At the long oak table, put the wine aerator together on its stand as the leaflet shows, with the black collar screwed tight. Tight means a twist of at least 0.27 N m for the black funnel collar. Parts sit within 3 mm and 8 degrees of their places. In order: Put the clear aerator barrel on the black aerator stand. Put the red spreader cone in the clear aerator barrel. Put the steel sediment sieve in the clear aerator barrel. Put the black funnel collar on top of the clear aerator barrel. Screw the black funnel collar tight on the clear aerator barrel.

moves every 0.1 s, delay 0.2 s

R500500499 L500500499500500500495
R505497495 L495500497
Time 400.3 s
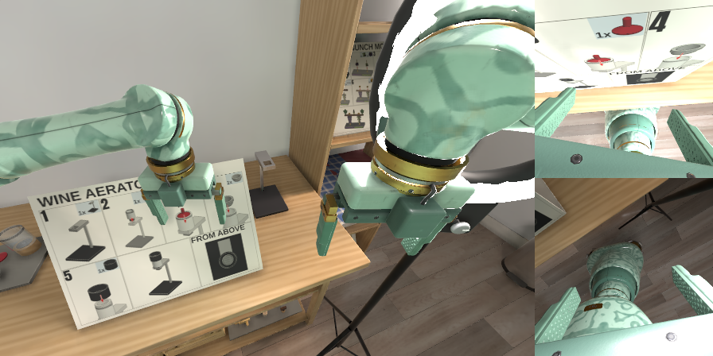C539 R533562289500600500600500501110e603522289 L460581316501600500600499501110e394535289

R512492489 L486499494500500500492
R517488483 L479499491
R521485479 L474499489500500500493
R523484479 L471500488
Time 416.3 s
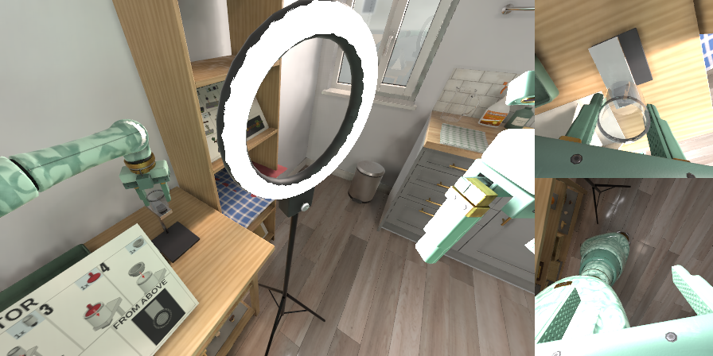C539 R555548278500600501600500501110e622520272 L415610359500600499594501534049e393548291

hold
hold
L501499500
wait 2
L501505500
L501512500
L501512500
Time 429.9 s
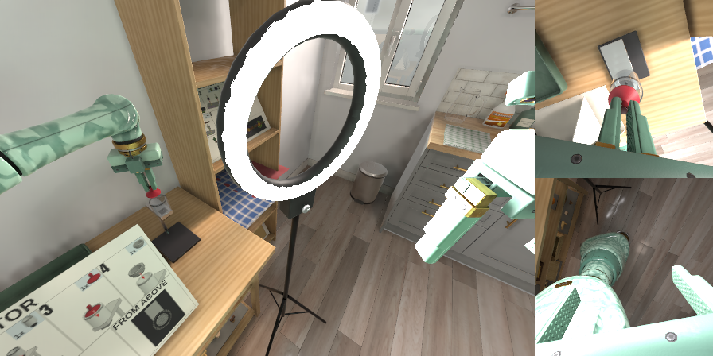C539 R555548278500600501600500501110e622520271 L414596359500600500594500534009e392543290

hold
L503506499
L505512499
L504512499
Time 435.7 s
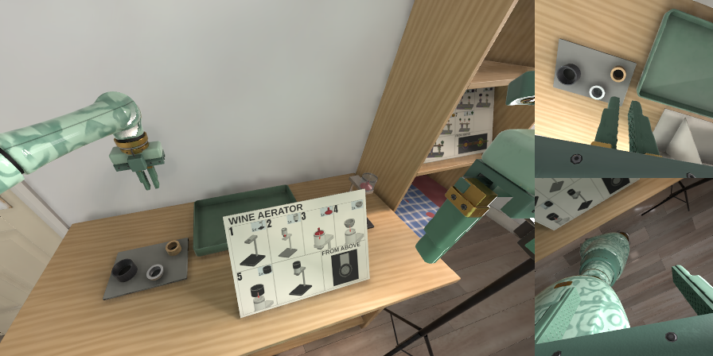C539 R555548278500600501600500501110e622520272 L416594359500600500594500534013e392542291

hold
hold
hold
hold
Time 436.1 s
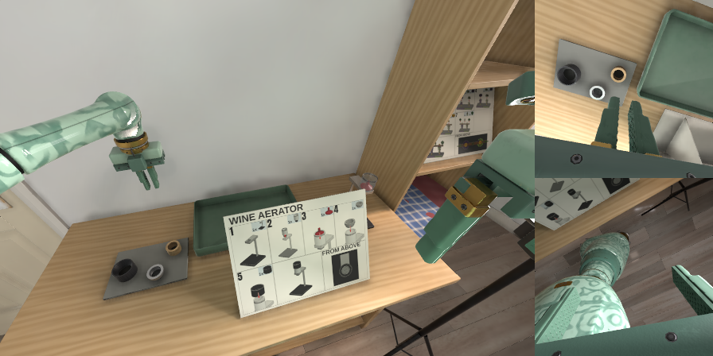C539 R555548278500600501600500501110e622520272 L416594359500600500594500534013e392542291

L499508495500500500506
L498518489500500500517
L497528483
L496536479500500500512
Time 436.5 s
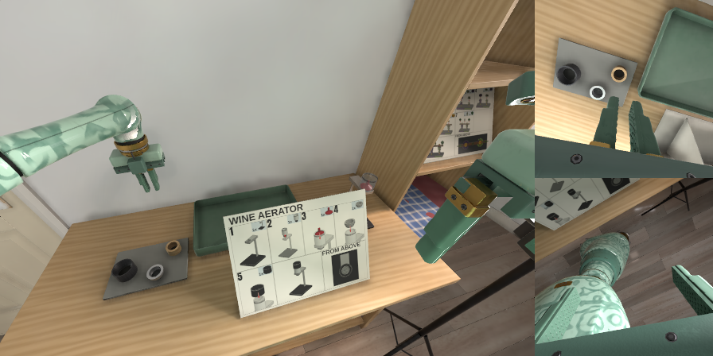C539 R555548278500600501600500501110e622520272 L416598356500600500594500534030e390544289

L495541477
L495542475500500499513
L495542475
L495542475500500500512
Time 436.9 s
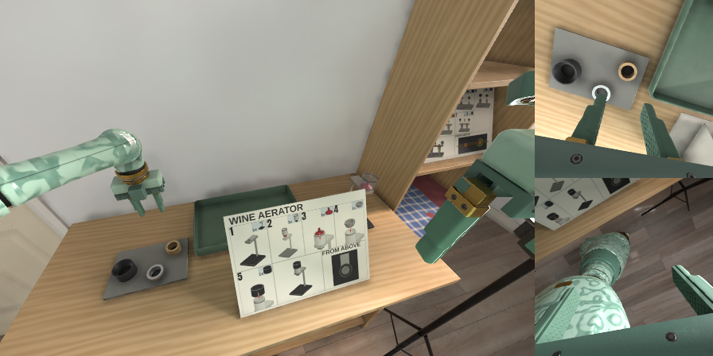C539 R555548278500600501600500501110e622520272 L414613348499600500594501534054e385550284

L496543475
L496543475500501500506
L495540476
L495538477
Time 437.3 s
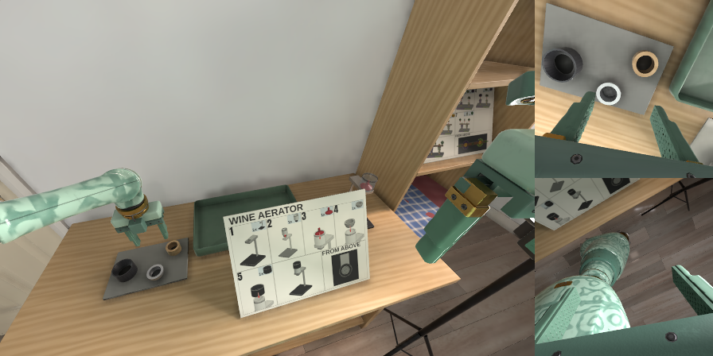C539 R555548278500600501600500501110e622520272 L412635336500600500594500534073e379560275

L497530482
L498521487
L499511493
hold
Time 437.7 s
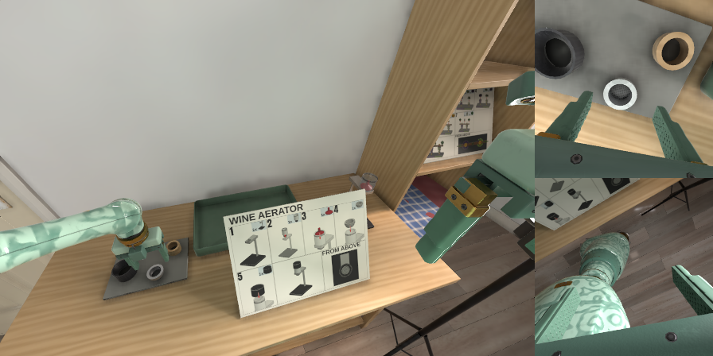C539 R555548278500600501600500501110e622520272 L411648329500600500594500534073e378564271

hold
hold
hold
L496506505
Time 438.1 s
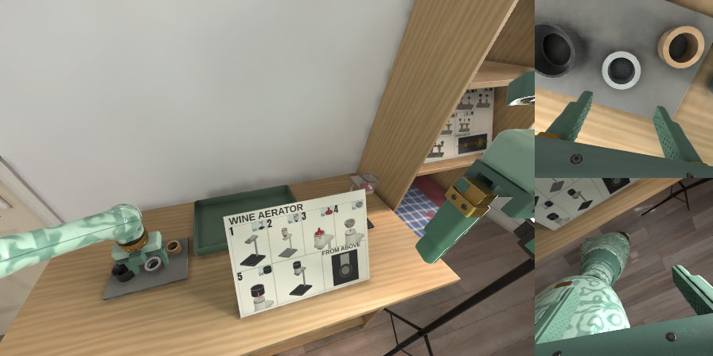C539 R555548278500600501600500501110e622520272 L410650328500600500594500534073e378566270

L492513509
L492516509
L494516507
L496512504
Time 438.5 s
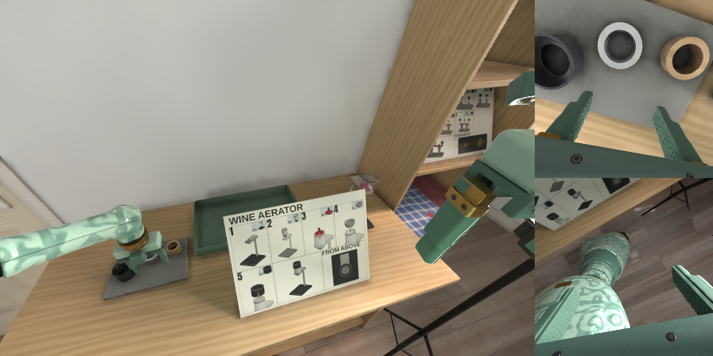C539 R555548278500600501600500501110e622520272 L408654331500600499594500534073e380568272

L499508501
hold
hold
hold
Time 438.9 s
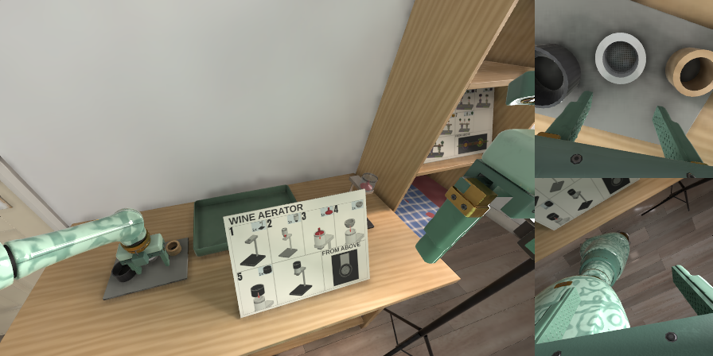C539 R555548278500600501600500501110e622520272 L407658332500600499594500534073e382570273

L500500500500500500470
hold
hold
hold
L500499499
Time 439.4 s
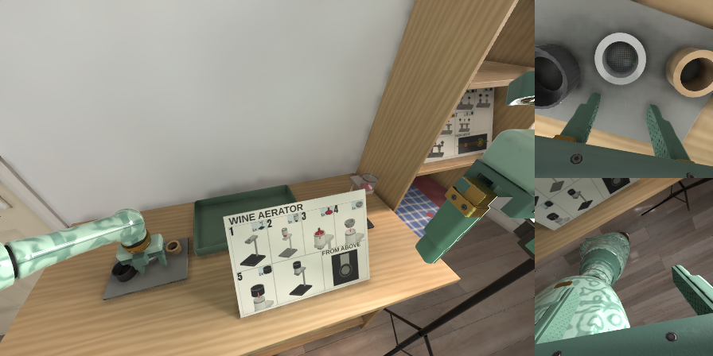C539 R555548278500600501600500501110e622520272 L407658332500600500594500534043e382570273

hold
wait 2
L500491500
L500482500501501500505
L499480501500506500500
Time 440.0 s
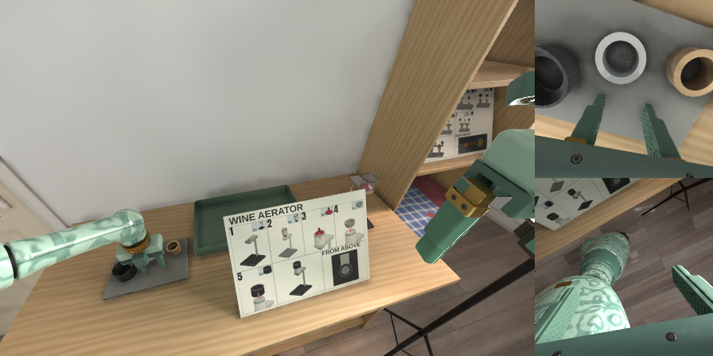C539 R555548278500600501600500501110e622520272 L407657332500600500594500534043e382570273

L498484502499511500508
L496487506500514500500
L494491509500515500506
L492495510499516500500
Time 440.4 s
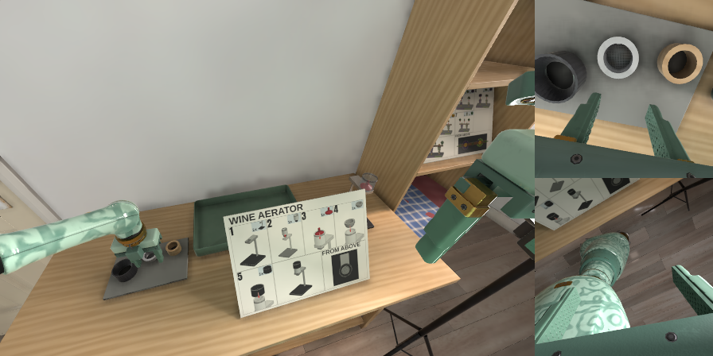C539 R555548278500600501600500501110e622520272 L406650333500600500597500522054e380567272

L492499511499516500506
L491501512500517500500
L491501512500517500506
L491501512500516500500
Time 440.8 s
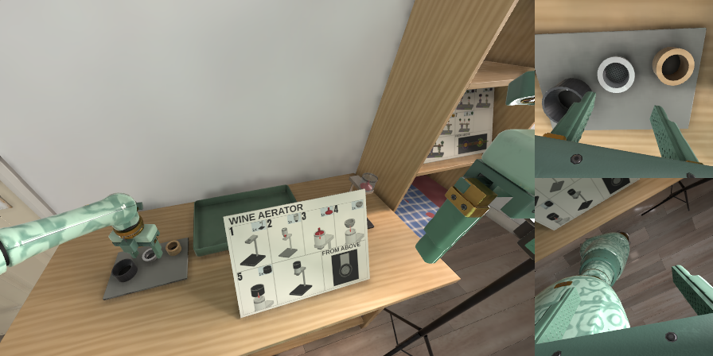C539 R555548278500600501600500501110e622520272 L403649338500600500600500498066e381567274

L492501511500514500500
L495500506500508500500
hold
hold
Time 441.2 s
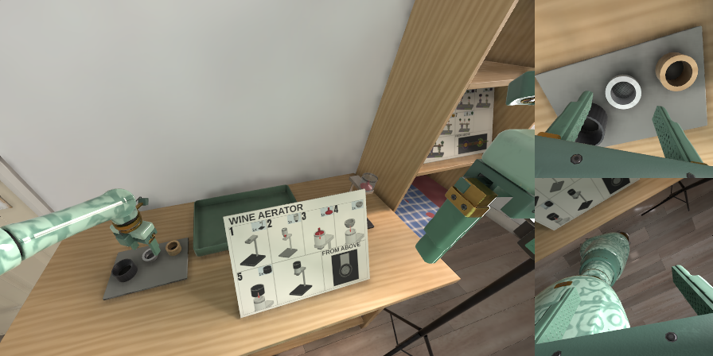C539 R555548278500600501600500501110e622520272 L399649343500600499597499475072e385568277

hold
L500508500
L500516500
L500517500e507505504
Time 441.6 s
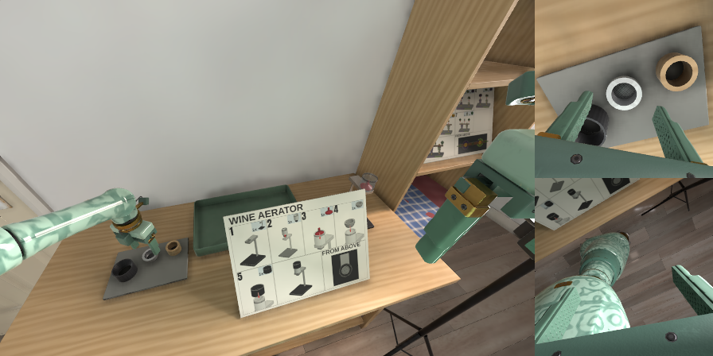C539 R555548278500600501600500501110e622520272 L399649343500600500597500475072e384568277

L501515500
L500510500
L500507499500501500500
hold
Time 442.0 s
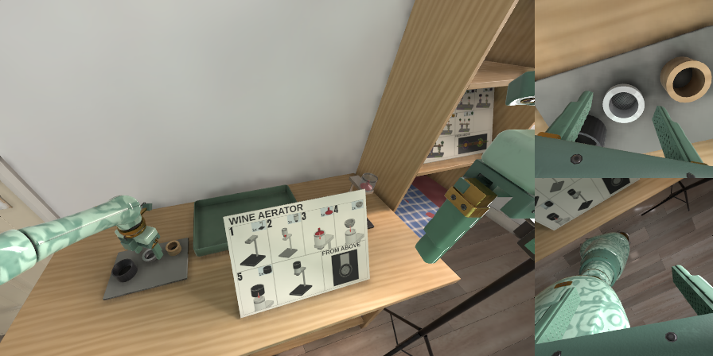C539 R555548278500600501600500501110e622520272 L399657343500600500597500475072e388571279

hold
L500500500500500500471
hold
hold
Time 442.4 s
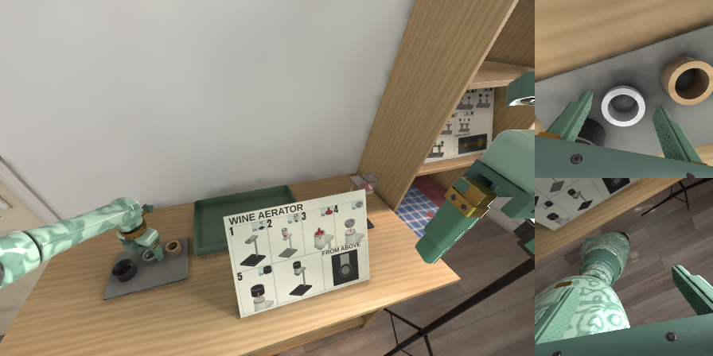C539 R555548278500600501600500501110e622520272 L399658343500600500597500474072e388572279

hold
hold
L500499500501500500494
hold
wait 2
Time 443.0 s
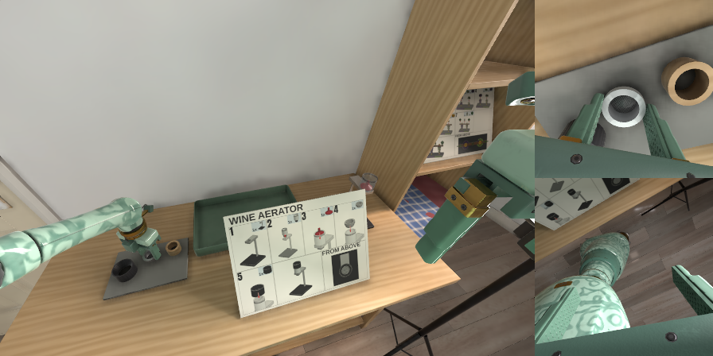C539 R555548278500600501600500501110e622520272 L399658343500600500597500474048e388572279

L500490499
L500479500500499500500
L502467502500496500500
L503458504499492500500
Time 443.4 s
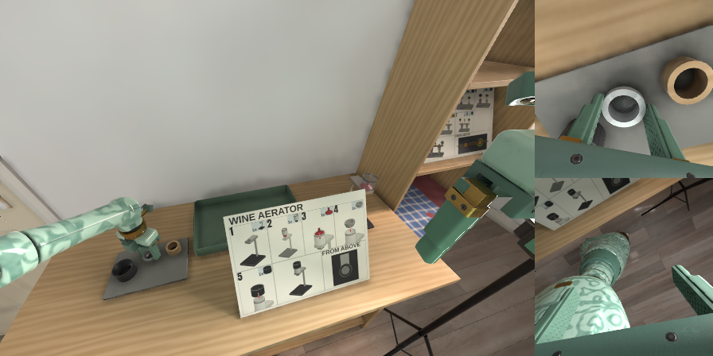C539 R555548278500600501600500501110e622520271 L399655343500600501597500474048e386570278

L507453507499487500500
L510451509500482500500
L512451512500480500500
L514452514500480500500
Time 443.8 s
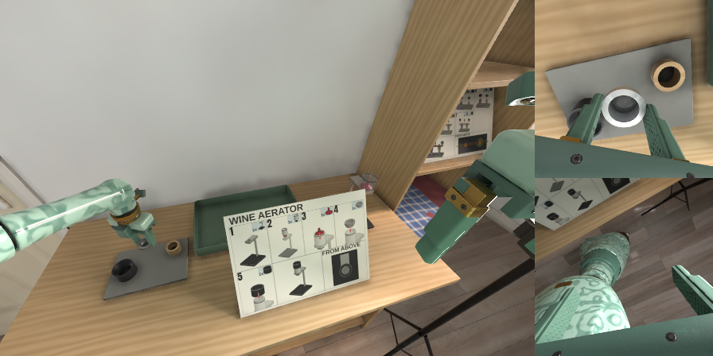C539 R555548278500600501600500501110e622520272 L401640345500600500599500486048e383563278

L516453516500480500500
L517454516500481500500
L517454516500481500500e513474517
L515456514500481500500
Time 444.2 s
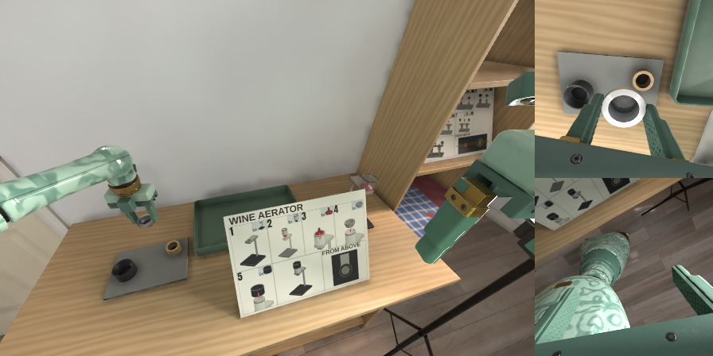C539 R555548278500600501600500501110e622520272 L407616352500600500598500519048e385552284

L512463512500485500500
L510472509500489500500
L506485504500494500500
L501495501
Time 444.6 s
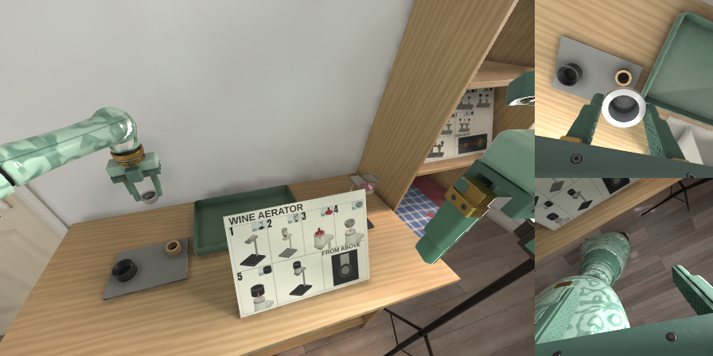C539 R555548278500600501600500501110e622520272 L413599357500600500590500543048e391543289

hold
hold
hold
B502496493
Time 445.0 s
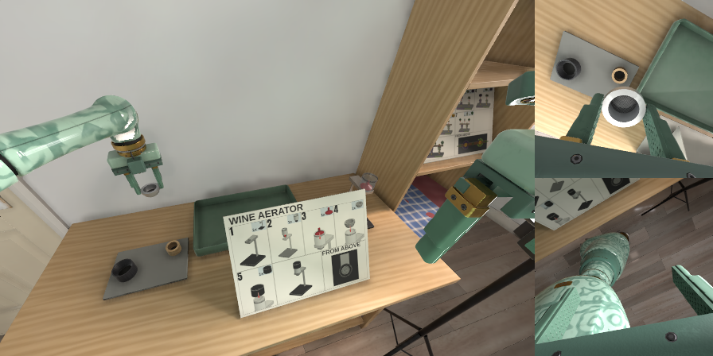C539 R555548278500600501600500501110e622520272 L414596358500600500589500546048e391542290

B505488482
B509480470
B512472458
B514465447
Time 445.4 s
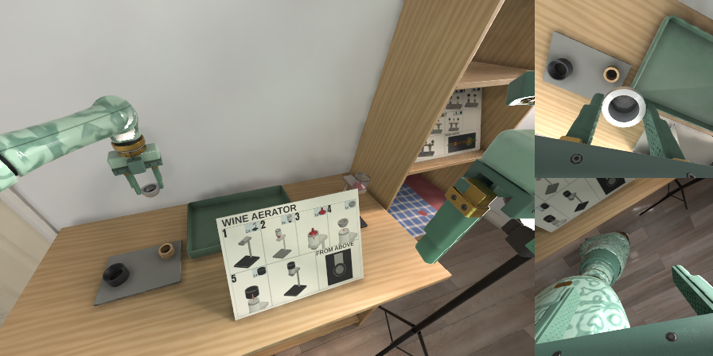C539 R555548278501600501600499501110e623520272 L414596358500600500589500546048e392542290

B516459439
B517455433
B518452428
B519449425
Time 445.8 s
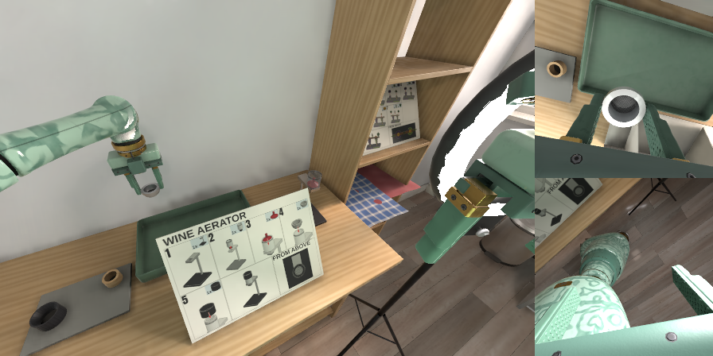C539 R555548278500600501600500501110e618520273 L414597358500600500589500546048e387542286

B519449425
B519451427
B518454432
B516458438
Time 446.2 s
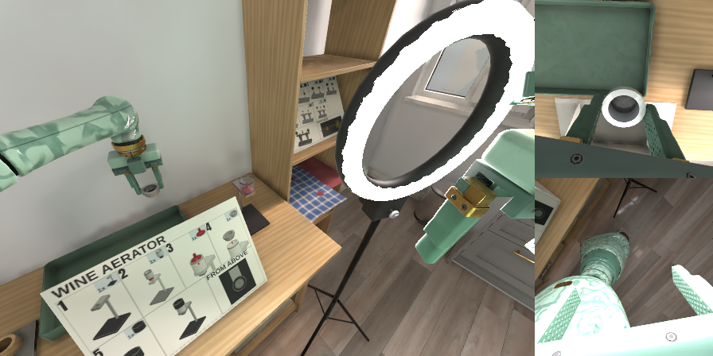C539 R555548278500600501600500501110e621520271 L414596358500600500589501546048e391542289

B514465447
B512472457
B509479468
B506487481
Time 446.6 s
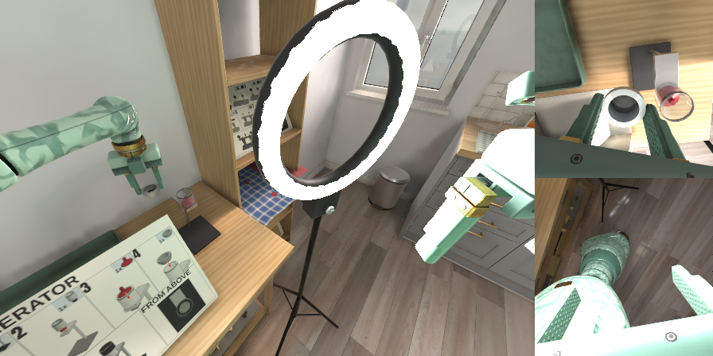C539 R555548278500600501600500501110e619520272 L414596358499600500589501546048e388542287

hold
hold
hold
hold
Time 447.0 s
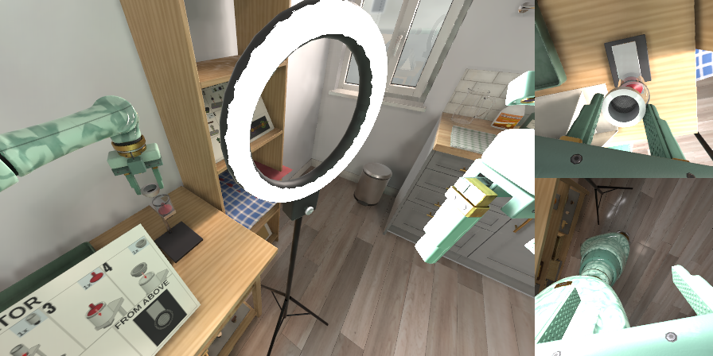C539 R555548278500600501600500501110e621520271 L414596358500600500589501546048e391542289

hold
hold
hold
L507504501
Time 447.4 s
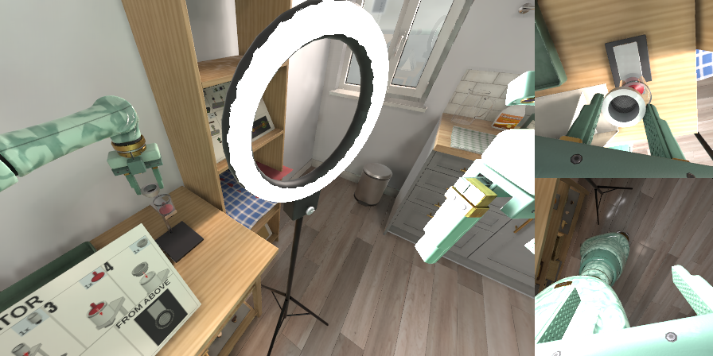C539 R555548278500600501600500501110e622520271 L414596358500600500589500546048e391542290

L515508502
L513510502
L506510501
L502510500
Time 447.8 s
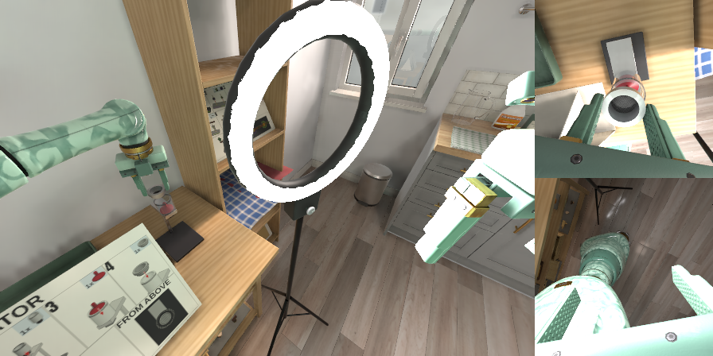C539 R555548278500600501600500501110e622520271 L418599359500600500589500546048e393543291

L500509499
L499509499
L500508499500500500515
hold
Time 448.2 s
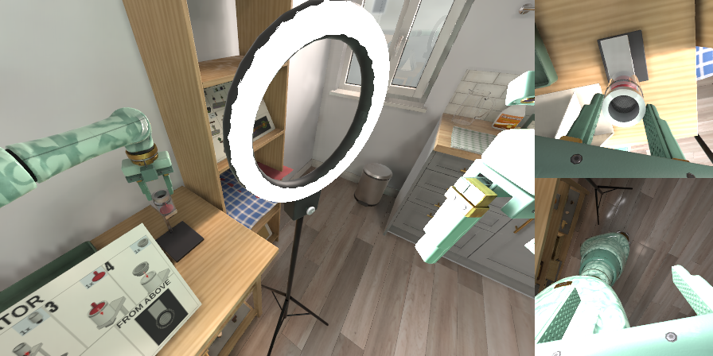C539 R555548278500600501600500501110e622520272 L419604359500600500589500546048e394546291

L500501500
hold
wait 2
L500489499
L500479499
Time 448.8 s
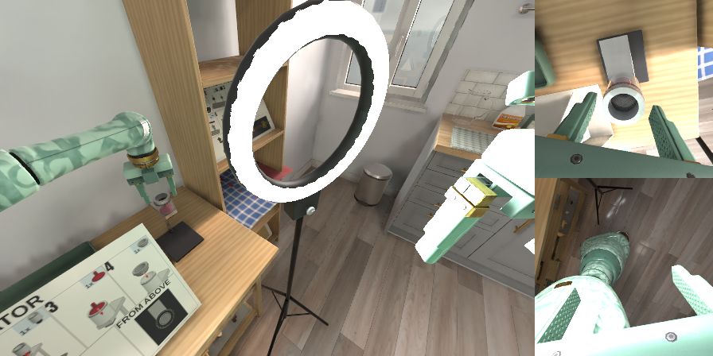C539 R555548278500600501600500501110e622520272 L419605359500600500589500546063e394546292

L500475500
L500476500
L500485500
hold
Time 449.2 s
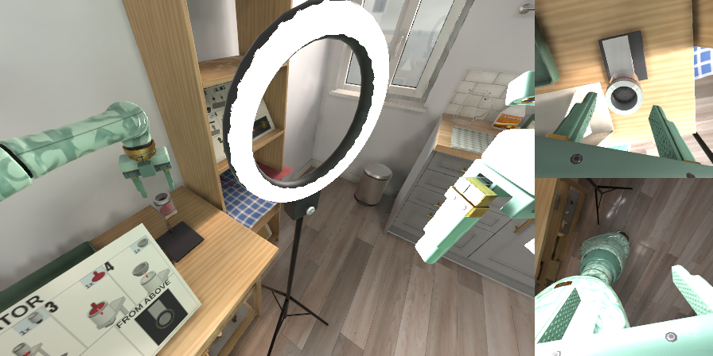C539 R555548278500600501600500501110e622520272 L419597359500600500589500546063e393542291

hold
hold
L500499499 B498503505
B496509515
B493515525
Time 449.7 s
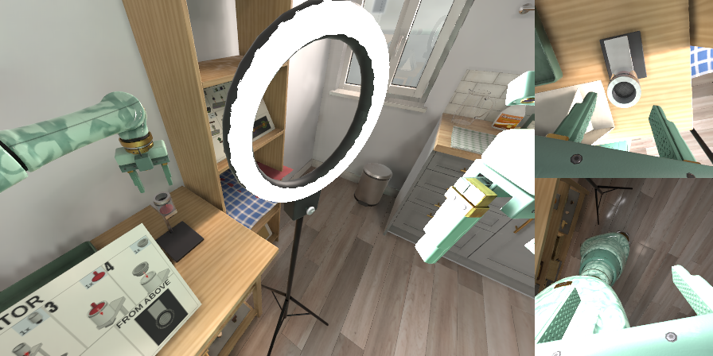C539 R555548278500600501600500501110e621520272 L419595359500600500589500546063e393541291

B489521534
B485526543
B483531552
B481535558
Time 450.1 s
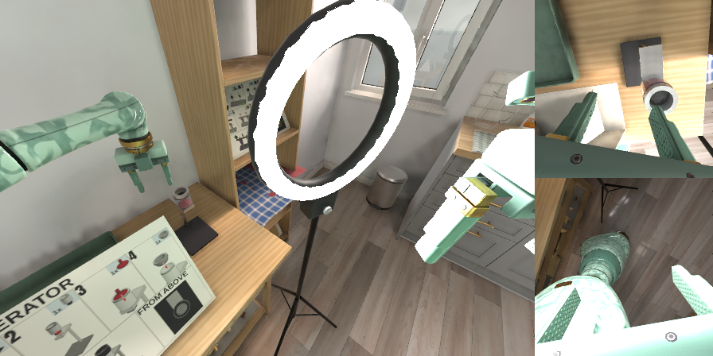C539 R555548278500600501600500501110e621520271 L419594359500600499589501546063e393541291

B479538563
B478539566
B477541568
B477541568
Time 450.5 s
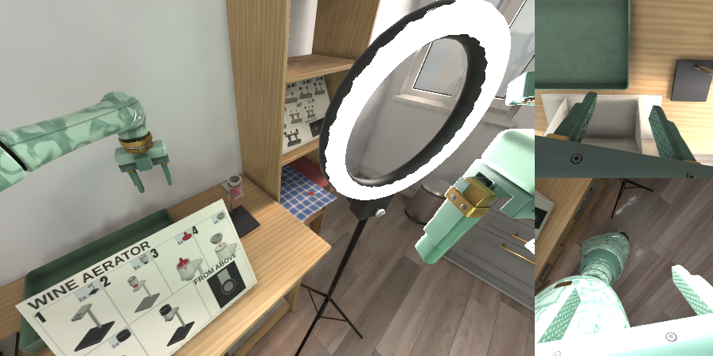C539 R555548278500600501600500501110e622520271 L419595359500600500589500546063e393541291

B477539566
B479538563
B481535558
B483531552
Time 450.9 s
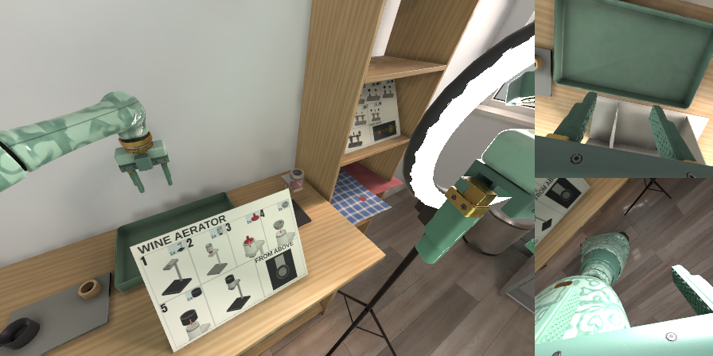C539 R555548278500600500600500501110e622520271 L419595359500600500589500546063e394541291

B486526544
B488521535
B491516526
L502499500 B495510516
